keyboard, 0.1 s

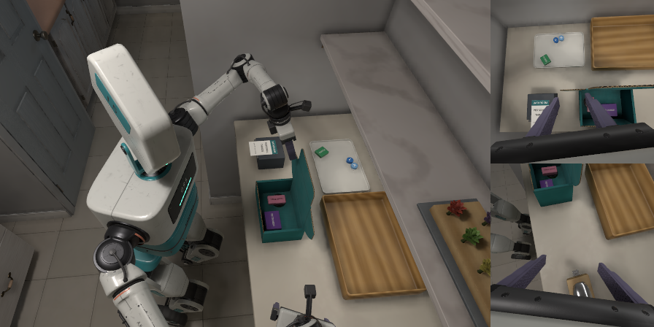R 162 947 181, 11 93 35, 96 0 -29, 128. L 163 848 701, 28 96 6, 21 0 -98, 64. Base. Camera 1089, 1 80 60, 100 -1 0

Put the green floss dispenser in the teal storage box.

L> d12 f4 w19 q2 l1
